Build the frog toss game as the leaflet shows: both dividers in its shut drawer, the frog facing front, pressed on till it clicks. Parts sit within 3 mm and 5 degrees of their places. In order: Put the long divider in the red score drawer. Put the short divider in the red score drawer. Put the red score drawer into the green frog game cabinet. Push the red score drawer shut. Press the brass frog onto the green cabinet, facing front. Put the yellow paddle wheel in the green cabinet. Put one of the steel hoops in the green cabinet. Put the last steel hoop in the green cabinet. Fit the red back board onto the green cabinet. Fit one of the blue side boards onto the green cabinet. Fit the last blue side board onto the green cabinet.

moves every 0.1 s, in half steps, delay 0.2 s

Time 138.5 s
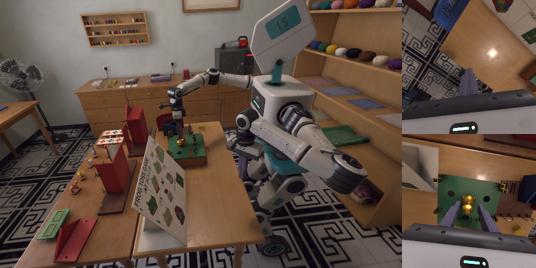C533 R464652490500600500491500600054e516583545 L537647390500600500421500561000e590597340

R543508611501528498500e534486615
R547522620499530497500e543492616
R549528621499532497500
R548526623501532498500
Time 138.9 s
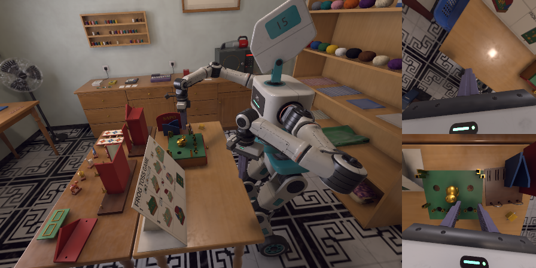C533 R472652512499600500511500599051e523579568 L537647390500600500421500561000e591597340

R548526623501532498500
R549526621501530498500
R549526621501530498500
R547528620501532498500e581522574
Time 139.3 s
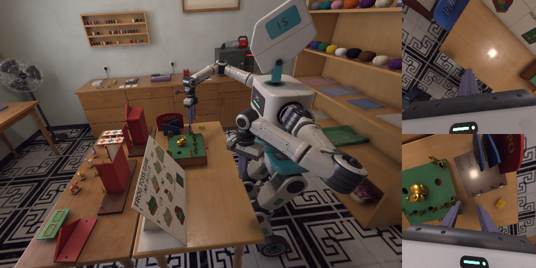C533 R482658539499600500534501594051e537583591 L537647390500600500421500561000e591597340

R545532615501530498500e580522563
R541538601501526498500
R528552573501518498500
R516564544503510499500
